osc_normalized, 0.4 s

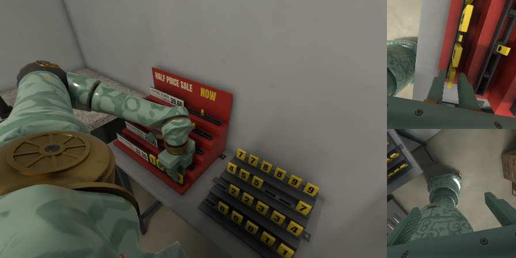R 313 -153 427, 0 0 -100, 0 -100 0, 110. L 297 421 58, 0 2 -100, 96 30 0, 22. Base. Head 56 38. Camera 119 72 552, 44 65 -62, 83 -56 0

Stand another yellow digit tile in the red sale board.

[0.000, 0.000, 0.000, 0.000, 0.000, 0.000, -1.00, 0.024, -0.047, 0.274, 0.000, 0.000, 0.000, 0.60, 0.000, 0.000, 0.000, 0.000, 0.000]
